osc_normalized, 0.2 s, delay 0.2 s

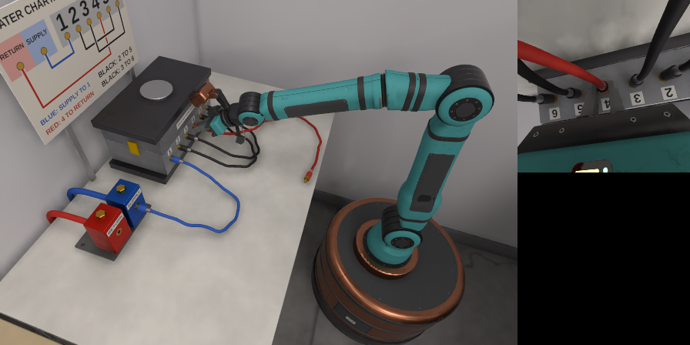R 804 -269 75, 74 -33 -58, 41 91 0, 17. Camera 741 577 821, -12 -64 -76, -99 11 6

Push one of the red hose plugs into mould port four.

[0.001, -0.001, 0.000, 0.003, 0.003, 0.000, 0.39]
